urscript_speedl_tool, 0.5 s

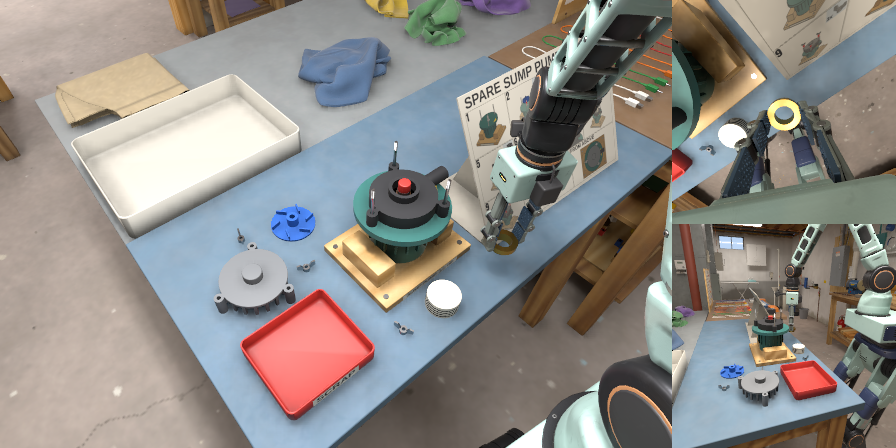R 274 626 500, 0 100 1, 96 0 29, 45. Base. Camera 724, -2 76 65, 100 3 0

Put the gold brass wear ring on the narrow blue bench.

speedl(in_tool([-0.004, 0.005, 0.128, 0.00, 0.00, 0.00]), a=5)
rq_move(188)
set_base([0.000, 0.000, 0.000])
